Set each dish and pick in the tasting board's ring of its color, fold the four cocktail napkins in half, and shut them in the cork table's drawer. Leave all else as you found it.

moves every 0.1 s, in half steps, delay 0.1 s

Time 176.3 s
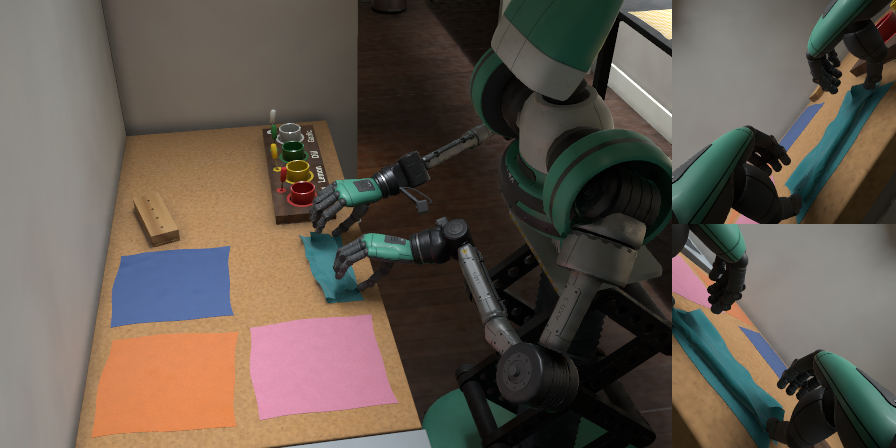C534 R492731589439579491431442456037t515521624i521573626m504573625r487573622l473575609e601702661 L505731548439579492578558476037t515479625i521427626m504428625r488427622l472425609e574716462

R492484499503500478500m500502500l500502500 L488486500503498480500i500498500e479492507
R488482498504500470500t500499500 L484484500504500470500
R488484498505500466500 L482484500505500464500
R490488499505500462500 L484488500505500462500
R492492499507500463500 L486492500505500462500
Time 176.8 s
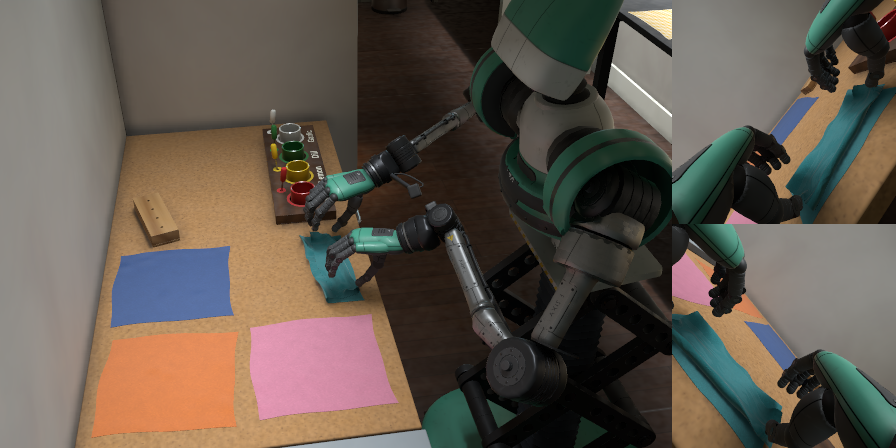C534 R491728589455589493422457455041t515518624i521575626m504575625r487576622l473578609e586692669 L502728548455589494588542478041t515481625i521425626m504425625r487425622l472422609e569714464

R492494499507500463500 L488494500505500464500
R490496497505500462500 L488496498505500464500
R490496497505500462500 L488496498507500465500
R493498495502500468500 L488496500506500469500
R495498495503498474500 L492498501503500476500e478490513
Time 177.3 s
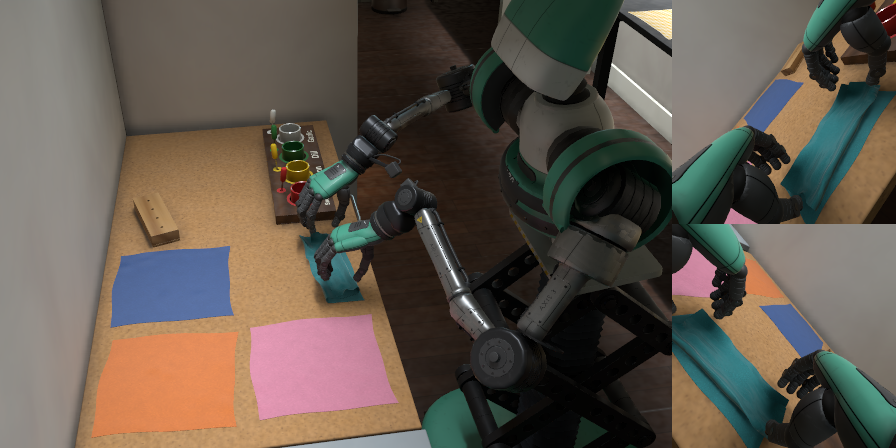C534 R490727589486599499412487454041t515518624i521575626m504575625r487576622l473578609e569688668 L500728548485599498597514479041t515481625i521425626m504425625r488425622l472422609e563713469

R497498496502498482500 L494498501502500484500
R498498498501500490500 L496498499501500490500
hold
hold
R500498500500500500500 L500500500500500500500
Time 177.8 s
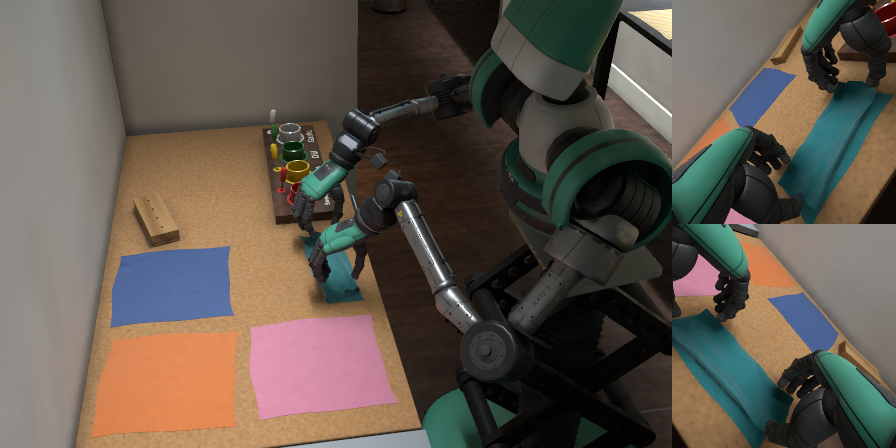C534 R489727588500600500412500453041t515518624i521575626m504575625r487576622l473578609e564691665 L499727548499600500598501479041t515481625i521425626m504425625r488425622l472422609e559711472

hold
hold
R502502500501500496500 L500502498500500498500
R502506502503500494500 L500504498499500494500
R504510503508500489500 L498508498496500485500
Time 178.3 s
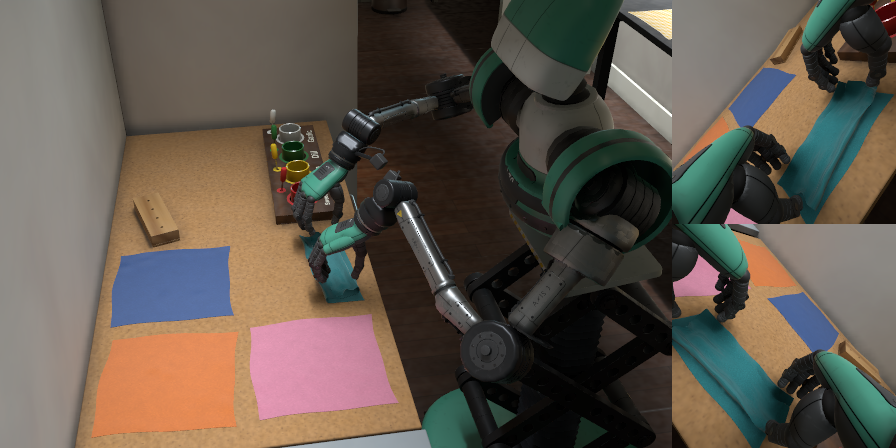C534 R489727588501600500412501453041t515518624i521575626m504575625r487576622l473578609e564692664 L499728548500600500598500479041t515481625i521425626m504425625r488425622l472422609e559711472

R505514505510500483500 L498512498495500479500
R505516505511500479500 L497514496495500477500
R505516505511500479500 L497514496495500477500
R506514503508500483500 L499512496497500479500
R506512503508500487500 L498510498498500484500
